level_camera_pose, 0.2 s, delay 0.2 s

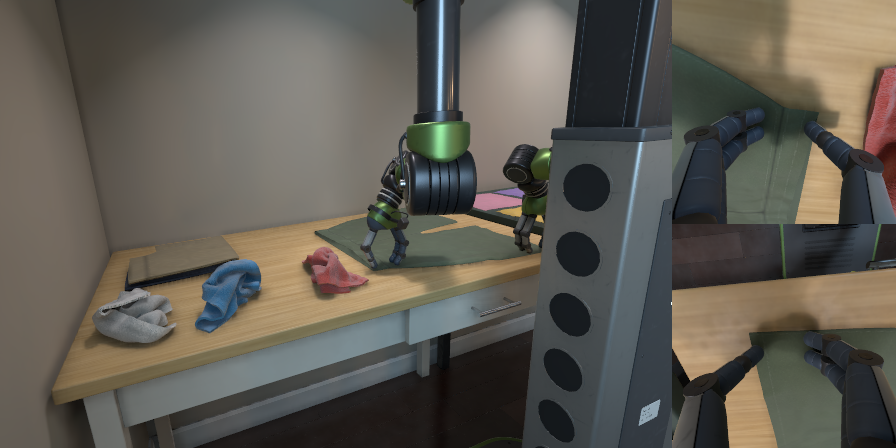R 523 345 971, 0 100 0, -91 0 -40, 44, tips 0 -31 145, 12 30 147, -12 30 147. L 108 345 901, 0 100 0, -91 0 -42, 43, tips 0 31 146, 12 -29 146, -12 -29 146. Base. Camera 1184, -1 26 97, 100 5 0
R631586493500600500409500460044t500500500i500500500m500500500 L527586475500600500409500458043t500500500i500500500m500500500 B500500500

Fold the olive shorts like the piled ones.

R630587493500600500408500460042t500502500i500498500m500498500 L527587475500600500409500458042t500497500i500501500m500501500
